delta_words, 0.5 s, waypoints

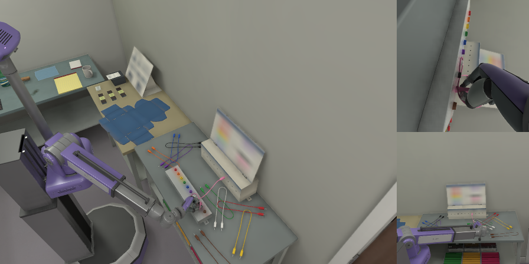R -28 1336 774, 83 55 10, 0 -18 98, 0, tips 8 47 119, 16 65 123, 6 34 71, -8 29 64, -17 31 56. Base. Camera 1392, -2 70 71, 100 3 0

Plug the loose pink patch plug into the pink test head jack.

R right 1 up 1 away 1 tipnear 1t507486502i500498500m500501511r499501510l500500510 B500500500
